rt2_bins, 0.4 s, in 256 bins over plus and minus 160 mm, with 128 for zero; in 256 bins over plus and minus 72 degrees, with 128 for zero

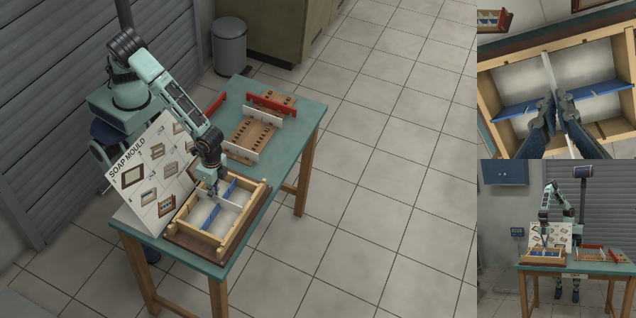R 519 -116 101, -2 1 -100, -15 99 1, 4. Base. Camera 1171 -824 1395, -40 52 -76, 80 60 -1

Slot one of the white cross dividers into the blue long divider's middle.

0 128 128 113 128 128 128 255 128 128 128
